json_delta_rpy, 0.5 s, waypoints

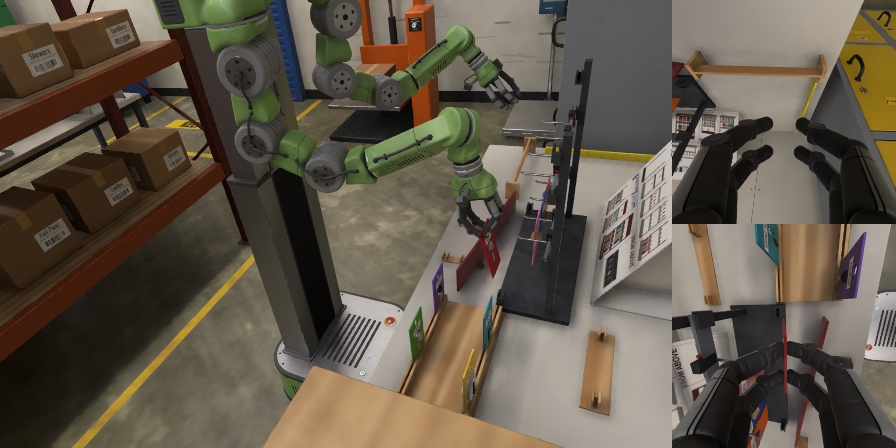R 554 -109 188, 23 0 -97, -97 0 -23, 0, tips 19 -4 146, 18 8 146, -18 7 146, -18 -5 146. L 483 531 229, 64 0 -77, 0 100 0, 24, tips 19 20 147, 18 -20 147, -18 -20 147, -18 20 147. Base. Camera 761 -995 863, -47 68 -56, 87 46 -17

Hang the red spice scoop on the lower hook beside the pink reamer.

{"right": {"position": {"x": 38.5, "y": 23.1, "z": -16.3}, "rotation": {"roll": 0.2, "pitch": -5.0, "yaw": 0.2}, "thumb": {"thumb_x": -0.1, "thumb_y": 27.0, "thumb_z": -18.3}, "index": {"index_x": 0.0, "index_y": -38.7, "index_z": -28.9}, "middle": {"middle_x": 0.0, "middle_y": -41.4, "middle_z": -31.7}, "ring": {"ring_x": 0.0, "ring_y": 39.3, "ring_z": -30.3}}, "left": {"position": {"x": 0.2, "y": -1.0, "z": 0.2}, "rotation": {"roll": -0.1, "pitch": -0.7, "yaw": 0.0}, "thumb": {"thumb_x": 0.0, "thumb_y": -0.9, "thumb_z": 0.1}, "index": {"index_x": 0.0, "index_y": 1.5, "index_z": 0.5}, "middle": {"middle_x": 0.0, "middle_y": 0.3, "middle_z": -0.1}, "ring": {"ring_x": 0.0, "ring_y": 0.4, "ring_z": -0.1}}, "base": {"forward": 0.1, "left": 0.2, "turn_left": 0.0}}
